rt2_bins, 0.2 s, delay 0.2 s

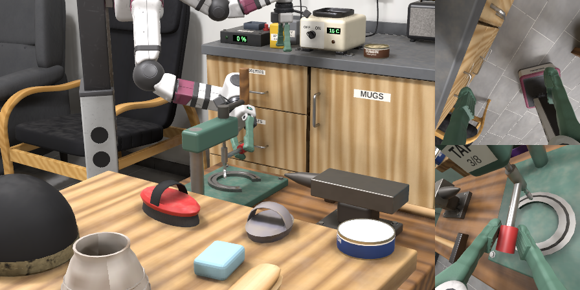R 264 -589 817, -5 -81 -58, -51 52 -68, 21. L 562 212 928, 0 0 -100, 0 -100 0, 100. Camera -47 -2283 1395, 13 94 -31, 99 -15 -3

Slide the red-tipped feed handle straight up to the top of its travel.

0 128 128 136 128 128 128 230 128 128 128 128 128 128 0
